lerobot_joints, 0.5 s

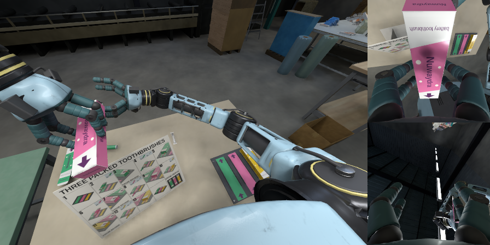R joints 57 19 -63 77 -16 42 -26, 522 127 1308, -1 96 28, -96 8 -28, 101, tips 19 -59 131, 19 58 131, -19 59 131, -19 -58 131. L joints 130 51 -101 112 -44 90 -28, 355 126 1332, -16 -27 -95, 2 -96 27, 46, tips 19 31 131, 19 -31 130, -19 -30 130, -19 32 131. Torso joints 871. Base. Head -20 50. Camera 127 -25 1567, 60 -22 -77, -34 -94 0
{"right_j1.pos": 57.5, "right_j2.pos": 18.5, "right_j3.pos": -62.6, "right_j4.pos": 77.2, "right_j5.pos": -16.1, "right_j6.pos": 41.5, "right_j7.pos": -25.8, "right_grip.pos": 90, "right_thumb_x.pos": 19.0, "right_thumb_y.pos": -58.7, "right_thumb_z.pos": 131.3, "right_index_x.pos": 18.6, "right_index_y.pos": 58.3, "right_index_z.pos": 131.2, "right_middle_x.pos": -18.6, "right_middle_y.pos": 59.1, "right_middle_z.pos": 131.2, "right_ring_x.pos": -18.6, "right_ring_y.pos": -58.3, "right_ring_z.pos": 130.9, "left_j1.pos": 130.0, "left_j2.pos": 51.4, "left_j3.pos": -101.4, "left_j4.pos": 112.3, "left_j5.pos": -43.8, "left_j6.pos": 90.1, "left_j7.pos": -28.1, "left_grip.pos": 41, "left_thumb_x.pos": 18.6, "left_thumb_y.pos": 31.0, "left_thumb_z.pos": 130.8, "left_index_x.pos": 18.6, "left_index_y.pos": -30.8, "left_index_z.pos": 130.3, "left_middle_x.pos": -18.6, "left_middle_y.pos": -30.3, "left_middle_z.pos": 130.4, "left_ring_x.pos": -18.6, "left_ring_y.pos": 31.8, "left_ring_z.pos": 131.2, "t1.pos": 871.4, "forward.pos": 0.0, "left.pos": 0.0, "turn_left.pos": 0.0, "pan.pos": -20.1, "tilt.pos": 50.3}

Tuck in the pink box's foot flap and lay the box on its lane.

{"right_j1.pos": 55.9, "right_j2.pos": 19.8, "right_j3.pos": -59.5, "right_j4.pos": 81.6, "right_j5.pos": -20.5, "right_j6.pos": 40.0, "right_j7.pos": -35.9, "right_grip.pos": 91, "right_thumb_x.pos": 19.0, "right_thumb_y.pos": -58.7, "right_thumb_z.pos": 131.3, "right_index_x.pos": 18.6, "right_index_y.pos": 58.6, "right_index_z.pos": 131.1, "right_middle_x.pos": -18.6, "right_middle_y.pos": 58.9, "right_middle_z.pos": 131.3, "right_ring_x.pos": -18.6, "right_ring_y.pos": -58.5, "right_ring_z.pos": 130.8, "left_j1.pos": 129.8, "left_j2.pos": 51.3, "left_j3.pos": -101.5, "left_j4.pos": 112.1, "left_j5.pos": -43.6, "left_j6.pos": 90.2, "left_j7.pos": -28.2, "left_grip.pos": 28, "left_thumb_x.pos": 18.6, "left_thumb_y.pos": 22.4, "left_thumb_z.pos": 130.0, "left_index_x.pos": 18.6, "left_index_y.pos": -17.9, "left_index_z.pos": 127.7, "left_middle_x.pos": -18.6, "left_middle_y.pos": -16.3, "left_middle_z.pos": 126.8, "left_ring_x.pos": -18.6, "left_ring_y.pos": 18.1, "left_ring_z.pos": 128.6, "t1.pos": 871.5, "forward.pos": 0.1, "left.pos": 0.1, "turn_left.pos": 0.0, "pan.pos": -20.0, "tilt.pos": 50.2}
